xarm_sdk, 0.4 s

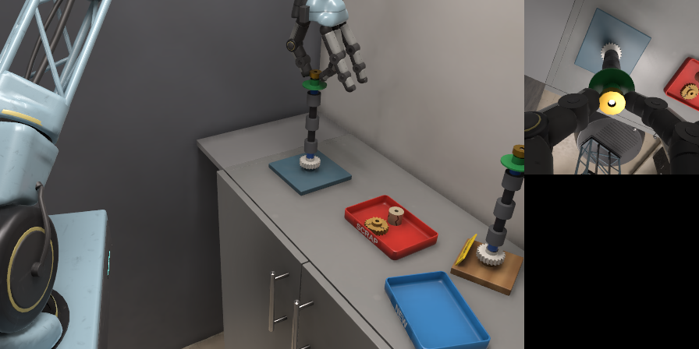R 620 603 1075, 1 0 -100, 67 -74 0, 21, tips 0 -23 176, 30 100 175, 0 21 178, -30 103 173. Camera 276 -498 1514, 17 83 -53, 98 -20 1
arm.set_servo_cartesian([620.1, 603.5, 1075.2, 179.9, -0.4, 42.2])
arm.set_gripper_position(118)
arm.move_thumb(0.0, -23.1, 175.9)
arm.move_index(30.3, 99.9, 174.6)
arm.move_middle(0.0, 21.3, 178.2)
arm.move_ring(-30.3, 103.3, 173.2)

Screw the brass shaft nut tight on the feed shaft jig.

arm.set_servo_cartesian([619.6, 603.2, 1075.9, 180.1, -0.4, 14.8])
arm.set_gripper_position(36)
arm.move_thumb(0.0, -17.1, 173.5)
arm.move_index(30.3, 99.6, 174.8)
arm.move_middle(0.0, 9.6, 174.2)
arm.move_ring(-30.3, 108.3, 169.8)
